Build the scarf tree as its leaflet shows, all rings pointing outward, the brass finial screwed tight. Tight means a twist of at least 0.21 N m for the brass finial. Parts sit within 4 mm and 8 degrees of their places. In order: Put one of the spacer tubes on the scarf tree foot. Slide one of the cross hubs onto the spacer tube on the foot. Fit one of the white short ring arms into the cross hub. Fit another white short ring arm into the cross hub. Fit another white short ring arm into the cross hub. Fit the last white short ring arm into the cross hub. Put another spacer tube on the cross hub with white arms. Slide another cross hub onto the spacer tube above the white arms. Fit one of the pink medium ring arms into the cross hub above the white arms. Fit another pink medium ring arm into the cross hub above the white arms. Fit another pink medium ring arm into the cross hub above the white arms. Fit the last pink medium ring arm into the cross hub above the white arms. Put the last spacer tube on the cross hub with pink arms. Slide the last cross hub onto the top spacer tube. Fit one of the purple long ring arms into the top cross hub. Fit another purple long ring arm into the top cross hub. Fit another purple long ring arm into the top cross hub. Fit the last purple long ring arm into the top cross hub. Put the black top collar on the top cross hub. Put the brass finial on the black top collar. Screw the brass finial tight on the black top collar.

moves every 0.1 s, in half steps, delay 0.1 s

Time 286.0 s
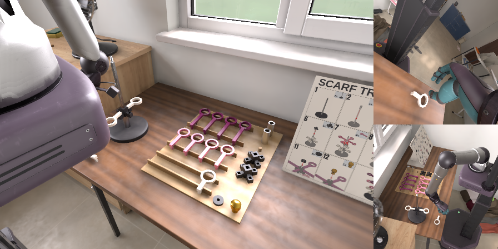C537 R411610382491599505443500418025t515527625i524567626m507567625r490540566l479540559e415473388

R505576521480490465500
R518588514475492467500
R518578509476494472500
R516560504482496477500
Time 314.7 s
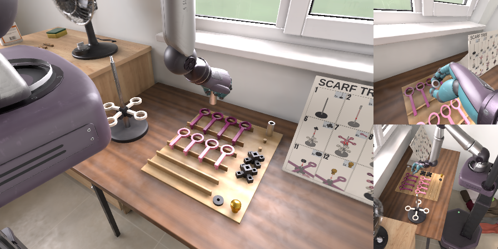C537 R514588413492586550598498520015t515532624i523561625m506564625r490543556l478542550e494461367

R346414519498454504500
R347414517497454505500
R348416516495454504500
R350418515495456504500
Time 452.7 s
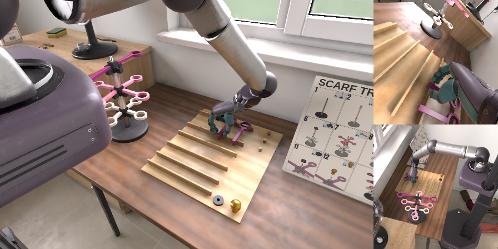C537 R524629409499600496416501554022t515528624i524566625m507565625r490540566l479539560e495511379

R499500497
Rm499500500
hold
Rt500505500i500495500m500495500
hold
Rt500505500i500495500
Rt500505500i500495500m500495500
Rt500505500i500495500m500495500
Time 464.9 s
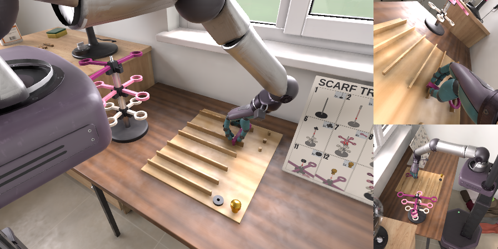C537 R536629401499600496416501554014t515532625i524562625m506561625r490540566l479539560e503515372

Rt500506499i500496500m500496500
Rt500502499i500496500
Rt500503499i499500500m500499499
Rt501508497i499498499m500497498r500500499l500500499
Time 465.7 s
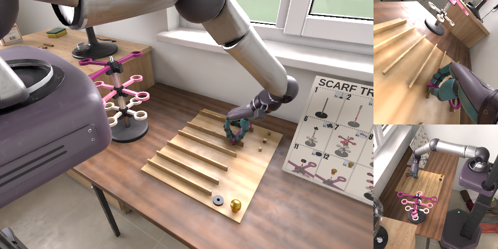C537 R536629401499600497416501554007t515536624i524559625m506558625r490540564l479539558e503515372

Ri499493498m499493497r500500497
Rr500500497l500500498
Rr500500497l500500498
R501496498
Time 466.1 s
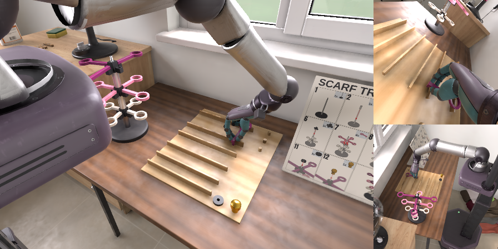C537 R536629401499600497416501554007t515536624i524559625m506558625r490540561l479540555e503515372

R500478500r500501498l500501498
R496458503502500501500
R484442526508508502500
R466440552517516502500r499501498l500501499e493430514
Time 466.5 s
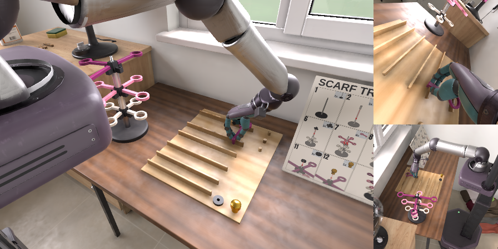C537 R536626401499600497416501554007t515536624i524559625m506558625r490540558l479540552e503512373

R441444580528530503500
R417446595537540503500
R394440587540552501500r500502499
R377432567540562496500
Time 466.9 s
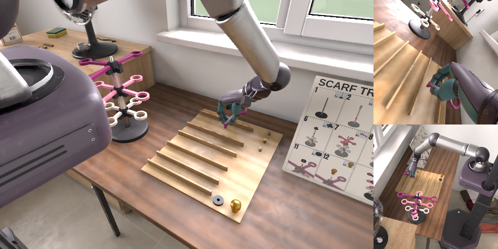C537 R528617413498599510424492565007t515536624i524559625m506558625r490541556l478541551e501499375

R365422529534568495500e476364485
R361418494528570494500e479376476
R363416460521570495500e471392478
R367416440516570495500e454410492
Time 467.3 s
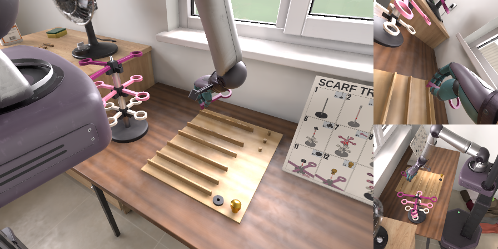C537 R508604423509595531453477585007t515536624i524559625m506558625r490543556l478541551e497477374

R370414433511570497500e429422511
R374412435505568498500
R375406449499566502500
R377402468492564507500
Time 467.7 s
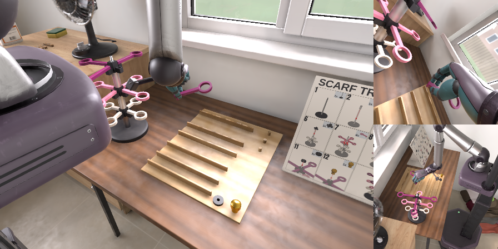C537 R486590413523592531489470595007t515536624i524559625m506558625r490543556l478541551e487462374

R381396495485558517500
R387394523480552530500
R396396549477542540500
R403404565476532546500
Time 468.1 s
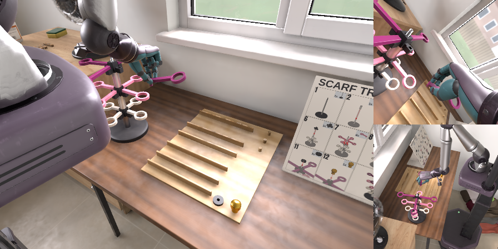C537 R466573410524596516524478594007t515536624i524559625m506558625r490543556l478541551e465443370

R410430570481520544500
R419462564487514538500
R439498545493508523500
R458518528496504512500
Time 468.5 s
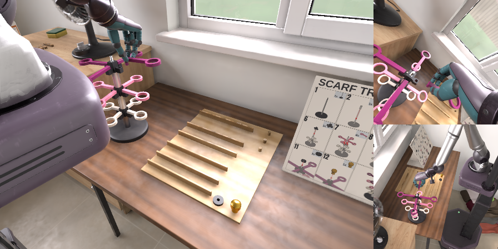C537 R449561421501600502541498591007t515536624i524559625m506558625r490543556l478541551e453430358

R478522511
Rt501513496i498493497
hold
hold
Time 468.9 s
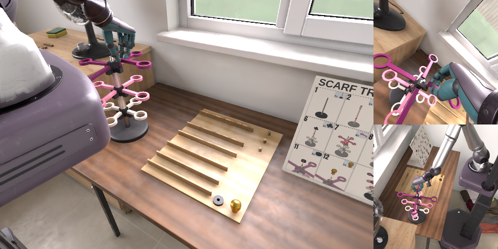C537 R444564425496600500543501590007t515536624i524559625m506558625r490543556l478541551e451433362

hold
hold
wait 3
R497498492502498496500
R497500489502496492500
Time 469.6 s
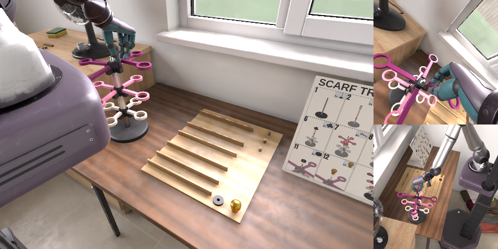C537 R444564425496600500543501590007t515536624i523558625m506558625r490543556l478541551e451433362

hold
R497502492
R500504496
R500504496
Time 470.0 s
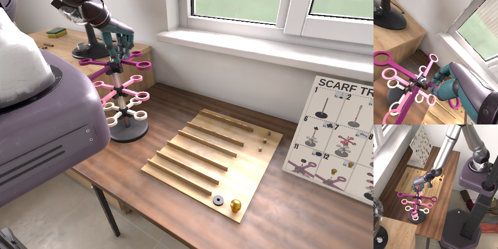C537 R443564424500600501542499591007t515536624i523558625m506558625r490543556l478541551e450433362

R499508497
R499510497
R499514497
R501516498
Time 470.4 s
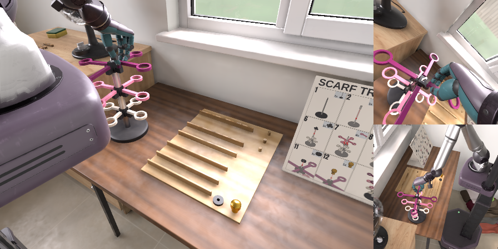C537 R443566423500600501541499591007t515536624i523558625m506558625r490543556l478541551e450434364

R502516496
R502514496
R501510498502498501500
hold
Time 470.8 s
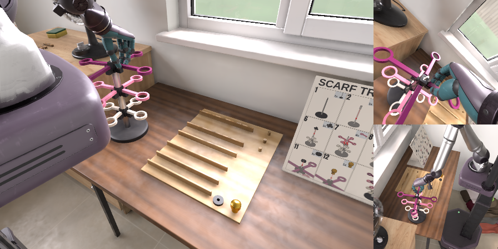C537 R443568424500600501541499591007t515536624i523558625m506558625r490543556l478541551e451436366

hold
R500498496
hold
hold
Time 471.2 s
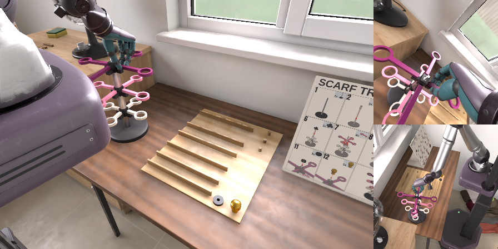C537 R444569424499600502541499591007t514536624i523558625m506558625r490543556l478541551e452437367

Rt500514496i500494498
hold
Rt500507498i500497499m500497499
R499498497t501500500i499500500m500499500
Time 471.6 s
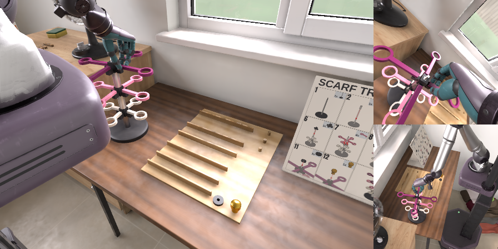C537 R443569424499600502541499591007t514536625i524558625m506558625r490543556l478541551e452436367

R499496497t500498500i499502500m500502500
Rt500496500i500504500m500504500
R499496497t500493499i500507500m500507499r500499502l500499502
R500496496r500497503l500499504
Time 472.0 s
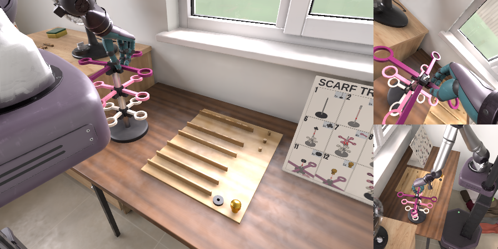C537 R443569424500600502541499591013t514533625i523561625m506561625r490543556l478541551e452436366

R503484495t501496500i500502501m500503500r500498506l500499503e501490489
R508462493r500499504l501499505e496474469
R514444491i500499500e494462452
R520438488t500501500r500500502l501499504
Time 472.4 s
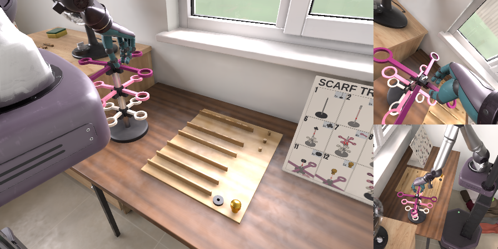C537 R444565423499600502541499591023t515528624i523565626m506565625r490540562l478540556e452435365

R517450489r500500502l500500502
R514472491r500500502
Rr500500502l500500501
Rr500500502
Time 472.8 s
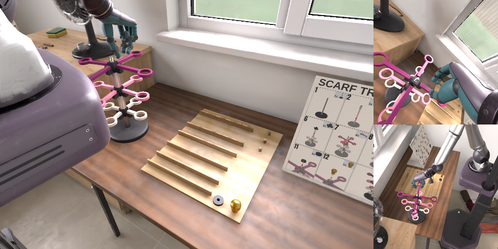C537 R447558422499600502541499591022t515528624i523565625m506565625r490540564l478539559e451428356

Rr500500502
hold
Ri500501500
Rt500496501i500507502m500496498
Rt500484502i498520503m499485486
Rt500471501i496529501m499477466
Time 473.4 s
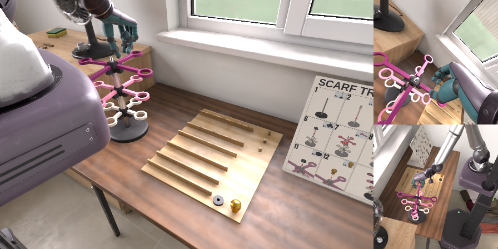C537 R447558422499600502541499591024t515527625i523569626m506563624r490540566l478539560e451428356

Rt501468499i495530498m500482459
Rt500473497i494522496m501493468
Rm501499484
hold
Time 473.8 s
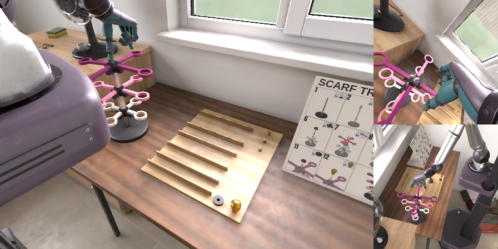C537 R447558422499600502541499591066t515492624i517603625m506542580r490540566l478539560e451428356

Rm500501496
R501496494501500498500t500505501i499495501m500501496
R511490483500500496500t500516501i499489501m500501497
R523480465500498491500t500516500i499485500
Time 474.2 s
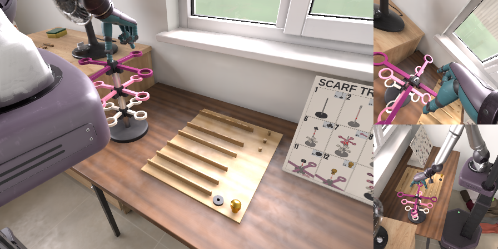C537 R447558422500600502541499591067t515491624i515602625m506543575r490540566l478539560e451428356

R545474440499496488500t500512496i500487494
R566474417498496486500t500509490i500487486
R590490400493500487500t501511484i501488484
R605508392489502490500t501510486i501490488
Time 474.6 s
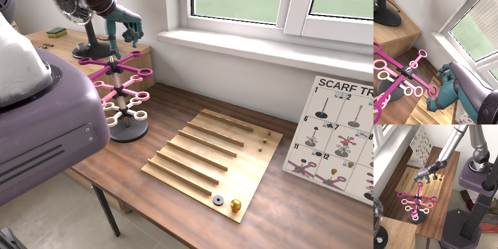C537 R455554412507600501539496592039t515509618i515582616m506543574r490540566l478539560e451424349

R614534393485506494500t500505492i501497495
R614556397482508500500t500504497i501498499
R611574402483510502500t499500501i500498500
R607586407485512503500t500503500i501495499m500500498r500500499l500500499
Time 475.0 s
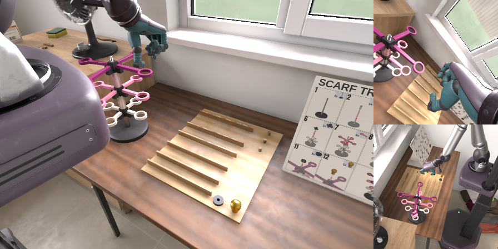C537 R474560394509599492542503591028t516517607i516576608m506543574r490540566l478539560e459423344

R600594408489512503500t500501499i500499500m500501500r499500500l501500500e642568522
R593600407492510503500t501502499i500501500r500500501e652584511
R587606406496510500500m500500501r500500501e657600500
R581610405499508497500
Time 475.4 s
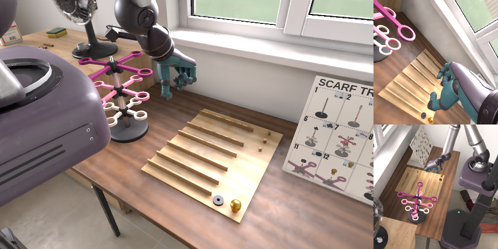C537 R491576379507599485547510588025t516519607i517574607m506544574r490540566l479539560e481433347

R572614404502508496500
R568618404504506493500
R563620404506506492500
R561622403507504490500
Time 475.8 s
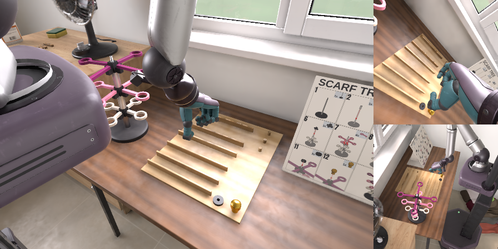C537 R504596363508599485551508585025t516519607i517575607m506544574r490540566l479539560e506454344

R558622406507504490500
R554622409506504492500e574646423
R543618425505504494500
R531610444505502496500
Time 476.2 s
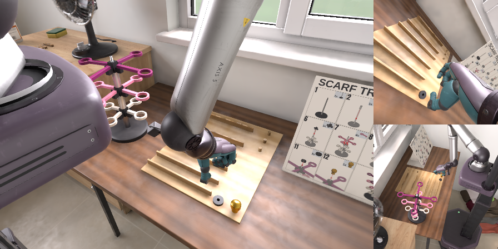C537 R514617348513599489554503584025t516519607i517575607m506544574r490540566l479539560e523479334

R517592468
R508570484502500496500
R503540495
hold
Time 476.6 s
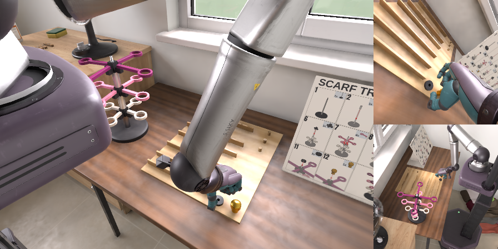C537 R517632342514599491554500584025t516519607i517575607m506544574r490540566l479539560e528497327

hold
hold
hold
R498500499
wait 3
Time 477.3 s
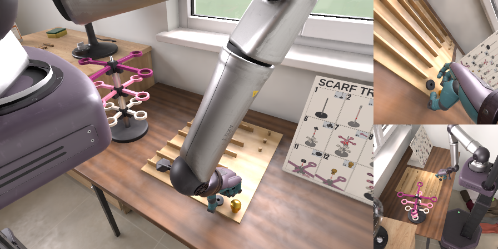C537 R517633342515598491554500584025t516519607i517575607m506544574r490540566l479539560e528500327

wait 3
R499498502
hold
hold
R498500499
hold
hold
R496512500
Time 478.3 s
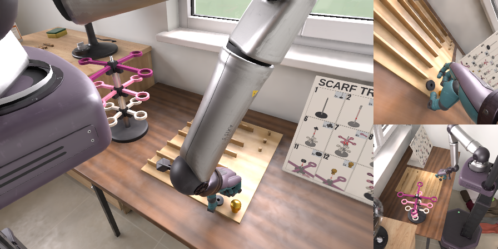C537 R517633342515598491554500584025t516519607i517575607m506544574r490540566l479539560e528500327

R496524500
R496532500
R496528500
R498518499
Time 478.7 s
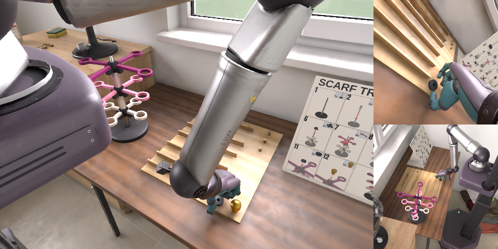C537 R517636343515599491554500584025t516519607i517575607m506544574r490540566l479539560e528503328

hold
hold
hold
Rt500504500i500496501
hold
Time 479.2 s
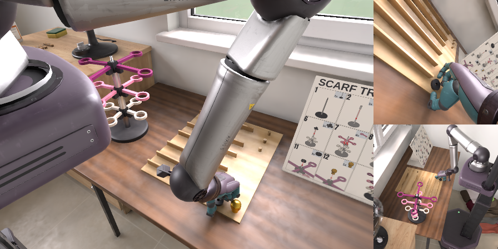C537 R517638343515598491554499584025t516519606i516575607m506544574r490540566l479539560e528505328

hold
Ri501496501
Ri501496501
Rt500497500i500496501
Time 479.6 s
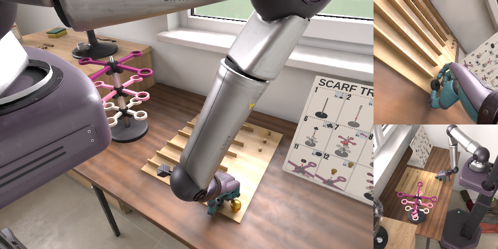C537 R517638343515598491554499584020t516523606i517571607m506544574r490540566l479539560e528505328

Rt500496500i500496501
Ri500496501
Ri500496501
Ri500496501
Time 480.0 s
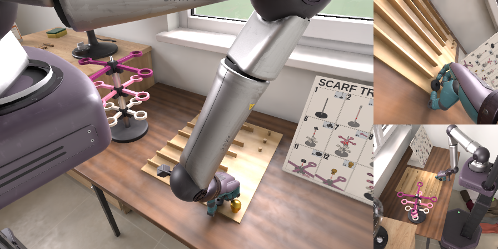C537 R517638343515598491554499584020t516520606i517567607m506543574r490540566l479539560e528505328

Ri500496501
Ri500496501
Ri500500501
Rt500503500i500499500m500500499r500500499l500500499
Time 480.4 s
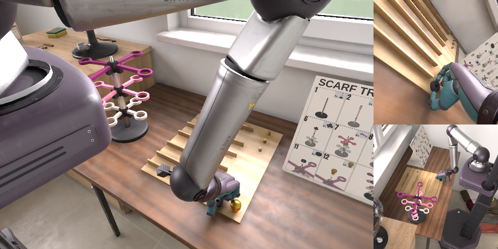C537 R517638343515598491554499584019t516519606i518563607m506543574r490540566l479539560e528505328

Rt500505499i500498499m500500497r500500497l500500497
hold
Rt501503499i501496499m500500497r500500497
Rm500500497r500500497l501500498
Rm500500497l501501498
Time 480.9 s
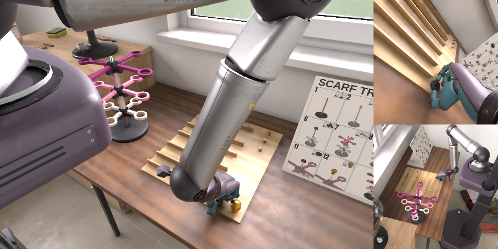C537 R517638343515598491554499584015t516523606i518564606m506543571r490540563l479539557e528505328

Ri500496500m500500497r500500497l500501498
Rm500500497r500500497l500500498
hold
Rm500501498r500501498l500501498
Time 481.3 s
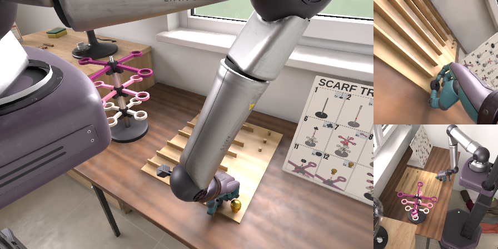C537 R517638343515598491554499584015t517523606i518564607m506543567r490540560l479540554e528505328

hold
R496496498
R496488498t499502500m500500499r499501499
R496472498
R497454501t499501499i501496498r500501499
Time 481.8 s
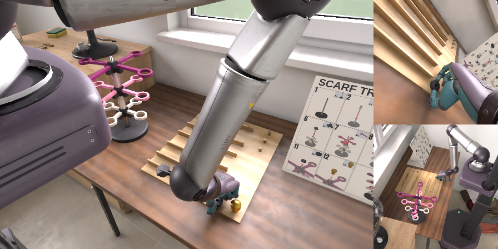C537 R516638343515599491554500584016t517523606i518564608m506544565r490541558l478541553e528505328

R487432516497500501500t499499499i501497498m500500501r500501501
R473412540m500500502r500500502l500499501
R455394569495498502500t499500500l500499502
R441382589492496503500m500500502e453376577
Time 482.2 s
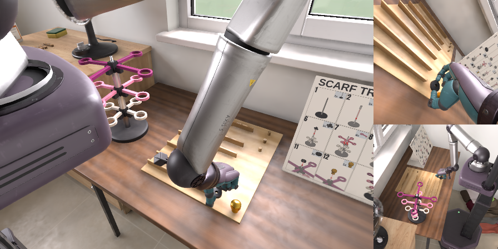C537 R515628345514598490554501584017t516522606i518563607m506544565r490542558l478541553e527495330

R432376597492494503500e434366588
R425376601492494503500e416358587
R423376602493492501500t500502499i500497499l501500500e396358583
R420378603493492501500
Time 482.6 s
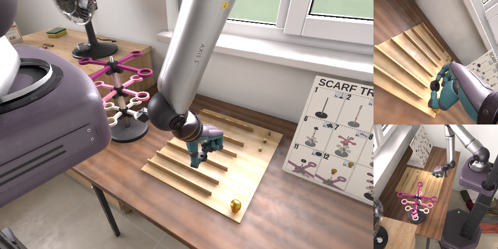C537 R505608361514598486552505585017t516522607i518563607m506544567r490542560l478540554e517473344

R415380603494488499500
R411384602496486500500m500500499
R406388600496484498500i501496499r500500499l500501499
R399392599497482496500t500502499m500500498
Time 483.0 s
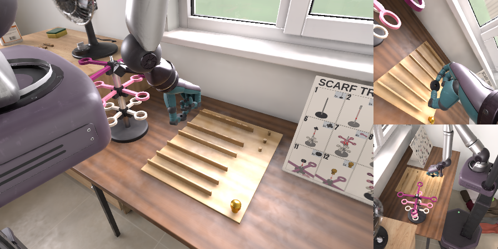C537 R491588378515597483547508588016t516523606i518563607m506544567r490542560l479540554e495449355

R393398598498476495500
R387404597501472494500t500501500e360424479
R382410597503468495500t499500500i500497499m500500501e383442473
R378418597505466496500r500500501l501499501e404458473
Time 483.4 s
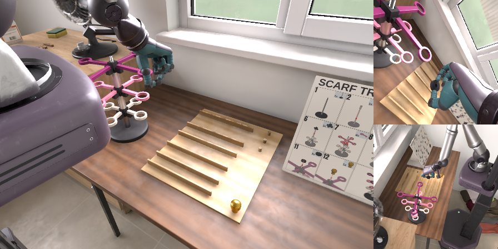C537 R474570395520597484535508593016t517523606i518563608m506544565r490542559l478541553e468432356

R374430599507464499500m500500502
R372446603510460503500t500501499
R379470599510460507500
R395498590510462512500
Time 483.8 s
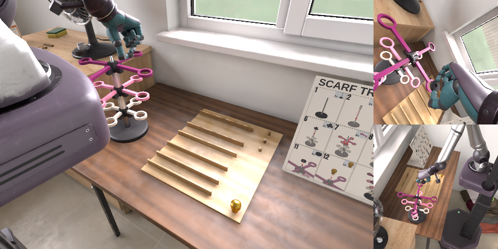C537 R453558413524597492515504599016t516522607i518563608m506544567r490541560l479540554e454427353

R421524570507470513500
R451540542506482510500
R476540519503490506500
R493526505t500503499i501495498
